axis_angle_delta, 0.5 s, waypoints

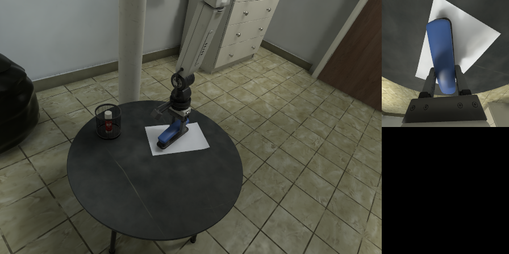R 267 210 63, 5 7 -100, -65 -75 -9, 36. Camera 872 125 620, -73 16 -66, 3 98 21

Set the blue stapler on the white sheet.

position: -0.5 0.2 -1.4; gripper: 0.0
